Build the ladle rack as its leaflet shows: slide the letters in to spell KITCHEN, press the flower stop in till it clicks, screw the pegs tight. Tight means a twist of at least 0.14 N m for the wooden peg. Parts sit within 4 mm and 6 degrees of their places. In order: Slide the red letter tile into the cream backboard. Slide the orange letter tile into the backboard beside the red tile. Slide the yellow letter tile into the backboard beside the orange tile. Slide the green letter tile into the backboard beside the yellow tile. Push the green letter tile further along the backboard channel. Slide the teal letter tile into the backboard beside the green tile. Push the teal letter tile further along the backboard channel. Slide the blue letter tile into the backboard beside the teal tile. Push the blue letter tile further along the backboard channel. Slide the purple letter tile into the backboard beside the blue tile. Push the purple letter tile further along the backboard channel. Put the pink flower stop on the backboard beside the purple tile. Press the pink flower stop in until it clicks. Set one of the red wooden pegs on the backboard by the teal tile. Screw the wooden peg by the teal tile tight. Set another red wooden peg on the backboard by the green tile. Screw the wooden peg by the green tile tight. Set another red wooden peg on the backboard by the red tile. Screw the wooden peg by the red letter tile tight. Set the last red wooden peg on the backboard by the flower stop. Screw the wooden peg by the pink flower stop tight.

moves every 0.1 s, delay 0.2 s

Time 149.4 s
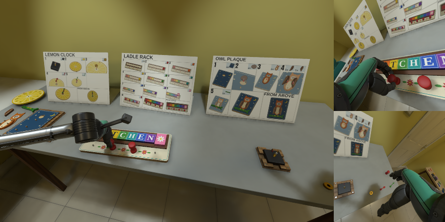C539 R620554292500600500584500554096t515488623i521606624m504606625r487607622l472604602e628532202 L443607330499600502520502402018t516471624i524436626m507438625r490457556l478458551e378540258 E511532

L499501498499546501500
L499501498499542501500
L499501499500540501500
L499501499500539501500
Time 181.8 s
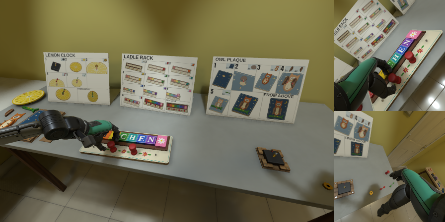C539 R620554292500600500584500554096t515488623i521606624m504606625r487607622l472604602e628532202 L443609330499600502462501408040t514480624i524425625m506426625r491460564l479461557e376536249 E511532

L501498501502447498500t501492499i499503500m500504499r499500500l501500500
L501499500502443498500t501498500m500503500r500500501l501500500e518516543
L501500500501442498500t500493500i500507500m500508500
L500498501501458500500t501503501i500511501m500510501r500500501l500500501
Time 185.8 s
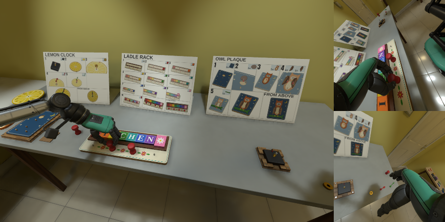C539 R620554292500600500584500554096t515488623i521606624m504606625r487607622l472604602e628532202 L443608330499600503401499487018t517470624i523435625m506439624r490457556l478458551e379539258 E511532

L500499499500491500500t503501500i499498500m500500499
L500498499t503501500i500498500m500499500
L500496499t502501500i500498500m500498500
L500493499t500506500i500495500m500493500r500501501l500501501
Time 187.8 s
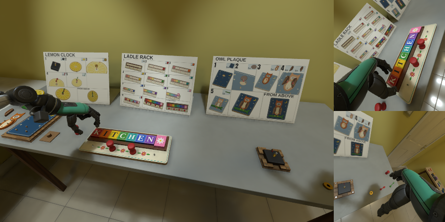C539 R620554292500600500584500554096t515488623i521606624m504606625r487607622l472604602e628532202 L416598344500600500436500424046t515484624i524422625m506423625r490459566l478461560e375534248 E511532

L452498524500467500500
L456504521499469500500
L463509519499473501500
L475514513500483501500
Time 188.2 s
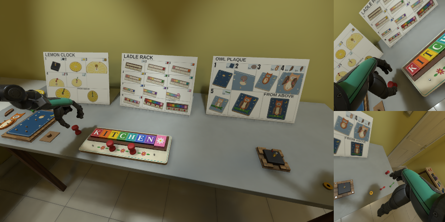C539 R620554292500600500584500554096t515488623i521606624m504606625r487607622l472604602e628532202 L397597353501600498476499403046t515484624i524422625m506423625r490459566l478461560e375534249 E511532

L487516507500492501500
L496512502
hold
hold
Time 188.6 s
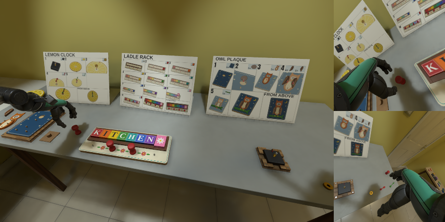C539 R620554292500600500584500554096t515488623i521606624m504606625r487607622l472604602e628532202 L390603357501600498492498400046t515484624i524422625m506423625r490459566l478461560e376536252 E511532

hold
hold
L503505501500500499500
L506511501
L506516501
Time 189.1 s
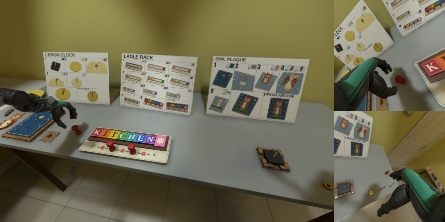C539 R620554292500600500584500554096t515488623i521606624m504606625r487607622l472604602e628532202 L390603357501600498492498400046t515484624i524422625m506423625r490459566l478461560e376536252 E511532

L504518501t500497500i500503500m500503500
L502515500501500500500t500492500i500508500m500508500
L501511500t500488500i500512500m500512500
L500507500t500489500i500512500m500512500
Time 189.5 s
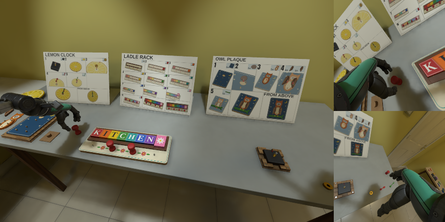C539 R620554292500600500584500554096t515488623i521606624m504606625r487607622l472604602e628532202 L392610358502600498492498400043t515482624i524424625m506424625r490459566l478461560e377538254 E511532

L500504500t500491500i500505500m500505500
Lt500497500i500505500m500505500
Lt500498499i499501499m500502499
Lt501492497i499505498m500505497r500500498l501500498
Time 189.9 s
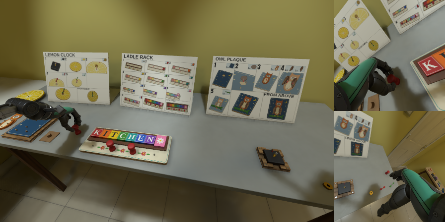C539 R620554292500600500584500554096t515488623i521606624m504606625r487607622l472604602e628532202 L392612358502600499492499400022t515472625i524435625m506435626r490459566l478461560e377538254 E511532

Lt501484495i499506498m499507497r500500497
L500498500i499507498l501500497
L500487499t501484496m500507498r500500497
L502475498500497500500i499508498m500508497r500500497l501500497
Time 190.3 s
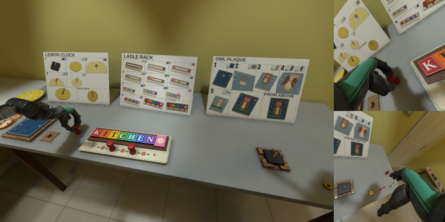C539 R620554292500600500584500554096t515488623i521606624m504606625r487607622l472604602e628532202 L392612358502600499492499400020t515471624i524436625m506436625r490459564l479461558e377538254 E511532

L509466492499485500500
L518463486499473500500r500500497l500500498
L528469479499465501500l500500498
L536480473499463501500
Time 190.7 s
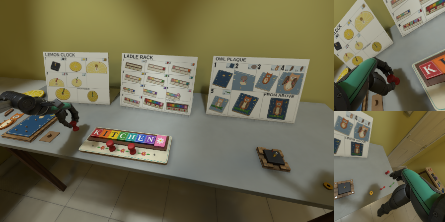C539 R620554292500600500584500554096t515488623i521606624m504606625r487607622l472604602e628532202 L395602355502600498505498400019t515471624i524436625m506436625r490460561l479461555e376535250 E511532

L540492469499462501500r500499497l500499498
L541499469499462501500
L538506471499464501500
L534511474499469501500
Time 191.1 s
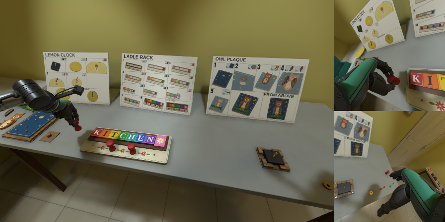C539 R620554292500600500584500554096t515488623i521606624m504606625r487607622l472604602e628532202 L409595344502600498554498416019t515471624i524436625m506436625r490459558l479460553e376536252 E511532

L524516482499479500500r500499499l500499499e510512523
L513519490499489500500e507506515
L505513496
L502506498
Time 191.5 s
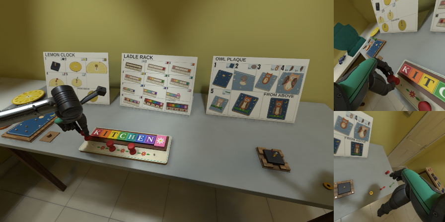C539 R620554292500600500584500554096t515488623i521606624m504606625r487607622l472604602e628532202 L420600335501600499581498442019t515471624i524436625m506436625r490458557l478459551e380540261 E511532

L500501499499500500500
hold
hold
L502505499501500502500
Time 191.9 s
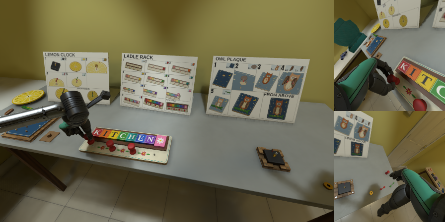C539 R620554292500600500584500554096t515488623i521606624m504606625r487607622l472604602e628532202 L421602334501600498582498443019t515471624i524436625m506436625r490458556l478459551e380540262 E511532

L504509498503500504500
L503510498
L500506499
L498504500
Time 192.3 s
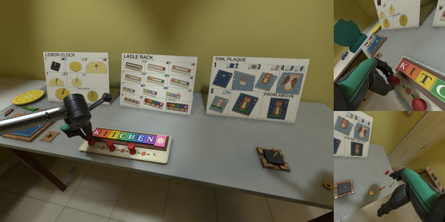C539 R620554292500600500584500554096t515488623i521606624m504606625r487607622l472604602e628532202 L422604334498600500582502443019t515471624i524436625m506436625r490458556l478459551e381542263 E511532

L497503500
L498503499
L498503499
L500503500
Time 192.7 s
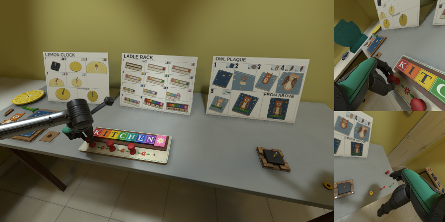C539 R620554292500600500584500554096t515488623i521606624m504606625r487607622l472604602e628532202 L421606334498600500582502443019t515471624i524436625m506436625r490458556l478459551e381542262 E511532

L501503500
L501502500
hold
hold
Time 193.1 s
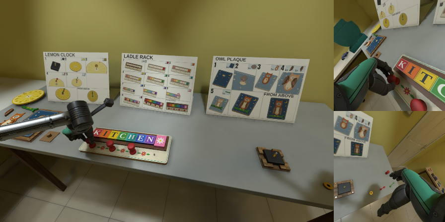C539 R620554292500600500584500554096t515488623i521606624m504606625r487607622l472604602e628532202 L421608334498600500582502443019t515471624i524436625m506436625r490458556l478459551e381542262 E511532

L500501500499523501500t501481494i498509498m500509497r500499500
L500501500498547501500t502474490i497513496m500513495
L499501499498559501500t502473489
L499501499498559501500t502471489i498514495m500515494
L499501499498553501500i498515495m499515494
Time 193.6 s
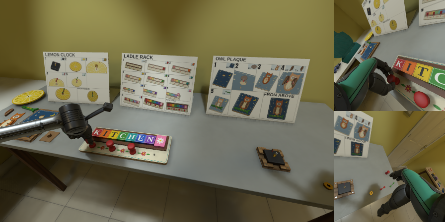C539 R620554292500600500584500554096t515488623i521606624m504606625r487607622l472604602e628532202 L421608334497600500553501415019t515470624i523437625m506437625r490457556l478459551e376537251 E511532

L500501499499547500500
L500501498499543500500t502473490i498514496m499514495
L499501498499540500500t502474491i498513496m500513495
L499501499498537500500t502476491i498512496
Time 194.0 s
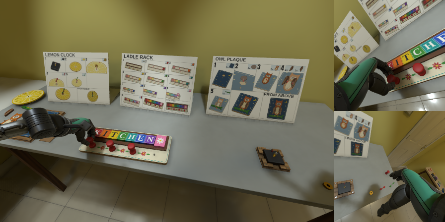C539 R620554292500600500584500554096t515488623i521606624m504606625r487607622l472604602e628532202 L421608334497600500484499401018t515470624i524437625m506437625r490457556l478459551e374530242 E511532

L499502499498536500500t502477492m500512495
L500502499498538500500t501479493i498511497
L500502499498541500500i498510497m500511496
L500502499498544500500t501480493
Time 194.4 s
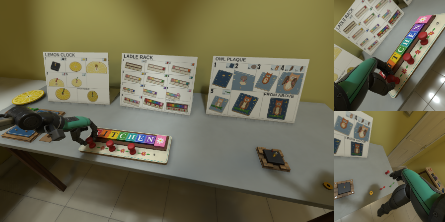C539 R620554292500600500584500554096t515488623i521606624m504606625r487607622l472604602e628532202 L421608334497600500437498422018t515470624i524437625m506437625r490457556l478459551e374531244 E511532

L501502498498550500500m499510496
L501502498497556500500i498509497
L502502498497560501500e518521546
L502502498497554501500t501484495i499506498m500507498
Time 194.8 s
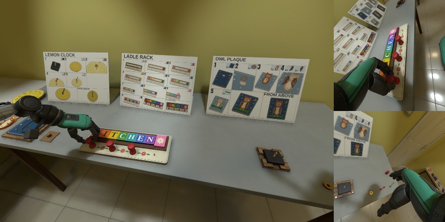C539 R620554292500600500584500554096t515488623i521606624m504606625r487607622l472604602e628532202 L421608333497600501403497477019t515471624i524438625m506437625r490457556l478459551e377538255 E511532

L502501499498532501500t500495499i500501500m501501500
L501502499499505500500t500499500i500499500m501498500
L500501499501475500500t499500500i500498501
L499501499501454500500t500500499i500497500m500497500
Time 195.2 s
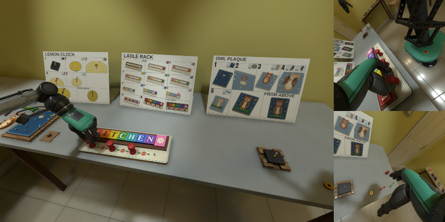C539 R620554292500600500584500554096t515488623i521606624m504606625r487607622l472604602e628532202 L421607333497600501406497534020t515474625i524438625m506438625r490457556l478459551e382542265 E511532

L499500500502444500500t500501499i500497500m500497500
L499499501503443499500t501505500i500493500m500494501r500501502l500501501
L499498501503449499500t501507500i500491500m500490500l500501503
L500498500502455499500i500492500m500492500r500502506
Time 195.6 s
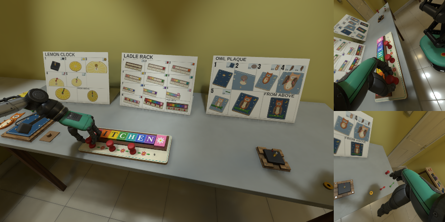C539 R620554292500600500584500554096t515488623i521606624m504606625r487607622l472604602e628532202 L421608333496600500404496472026t514475624i524435625m506434625r490457556l478459551e376536251 E511532

L500499500502460499500t500503500m500496500r500500504l501501505
L500499500503462499500r500501503
L500499500502463500500r500500502l500500503
L501499500502463500500t500499500r500500502l500500502
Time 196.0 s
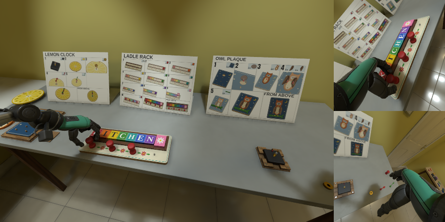C539 R620554292500600500584500554096t515488623i521606624m504606625r487607622l472604602e628532202 L421608333497600500439498421041t515481624i524426625m506425625r490459562l478460556e374530242 E511532

L501500501502461499500r500500502l500500502
L500500501502458499500r500500502
L500499502502455500500t500496500i500503500m500503500r500501503l501501502
L500499502502449500500t500494499m500503499r500501501l501500500
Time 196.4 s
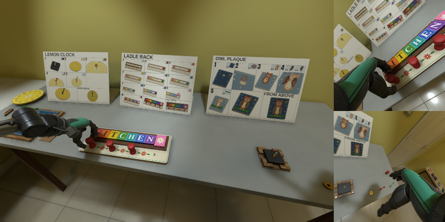C539 R620554292500600500584500554096t515488623i521606624m504606625r487607622l472604602e628532202 L421608333498600500488499401040t515481624i524426625m506426625r490459564l478460558e374531243 E511532

L500500501503444500500t500499500i500501500m500501500r500501501l500500501
L500500500502441500500t500496500i500505500m500505500e515526545
L501500500501449500500t500492501i500510500m500510501
L501499500500471501500t500494499i500503499m500503499l500500499
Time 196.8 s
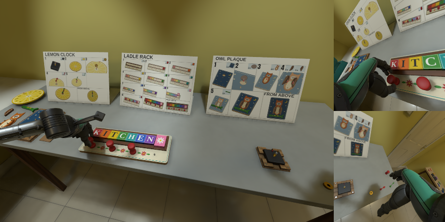C539 R620554292500600500584500554096t515488623i521606624m504606625r487607622l472604602e628532202 L421608334498600501557502418034t515477624i524428625m506428625r490460566l479461559e378539256 E511532

L500501499499490501500t501483495i499508498m500507497r500500498l501500497
L499500499t503474490i498510496m499510494r500500497
Lt503474491i498512497m499511496
Lt501482494i499509498m500509497r500500497l501500497
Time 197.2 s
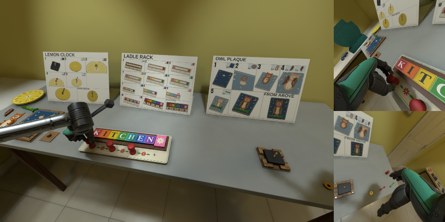C539 R620554292500600500584500554096t515488623i521606624m504606625r487607622l472604602e628532202 L421608334497600501582503443021t515470623i524435624m506434624r490460565l479461558e381543262 E511532

Lr500500497
L499500500499516500500t501481493i499509497m500510496
L499500500498539500500t501484495i499507498m500508497r500500497l500500498
L499500499498555501500t501481494i499508498m499509497l500500498
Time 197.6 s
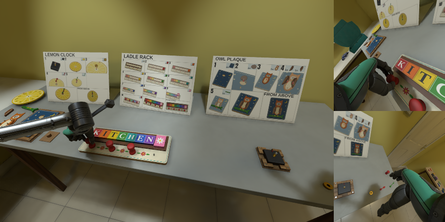C539 R620554292500600500584500554096t515488623i521606624m504606625r487607622l472604602e628532202 L421608334497600500581503442019t516469623i524436625m506434624r491460561l479461555e380542261 E511532

L499500499498559501500t502478492i498509497m500510496r500500497l500500498
L499500499498555501500t501475491i498511497m499511496r499499498l500499498
L499500499499549500500i498512496
L500500499499544500500
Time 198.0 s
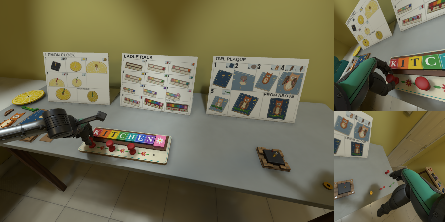C539 R620554292500600500584500554096t515488623i521606624m504606625r487607622l472604602e628532202 L421608334497600499521500402019t516470623i523436625m506435624r491461558l479461553e375533246 E511532

L500500500499540500500r500499499l500499499
L500500500499538500500
L499500500499536500500
L500501500498537500500r500498499
